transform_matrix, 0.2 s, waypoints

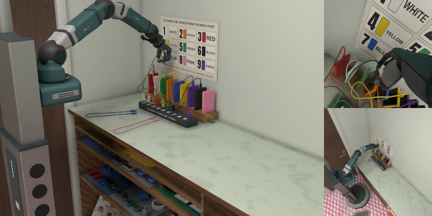R 791 215 253, 4 19 -98, 100 2 5, 2, tips 18 34 106, 20 57 108, 7 45 63. Base. Camera -550 -1573 732, 56 76 -32, 80 -60 -1
matrix: -0.027 0.999 0.041 0.791 0.981 0.018 0.192 0.215 0.191 0.046 -0.980 0.253; gripper: 0.002; thumb: 0.018 0.034 0.106; index: 0.020 0.057 0.108; middle: 0.007 0.045 0.063
base: 0.000 0.000 0.000

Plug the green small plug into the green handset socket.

matrix: -0.041 0.998 0.055 0.808 0.985 0.031 0.170 0.222 0.168 0.061 -0.984 0.228; gripper: 0.000; thumb: 0.019 0.042 0.103; index: 0.020 0.050 0.103
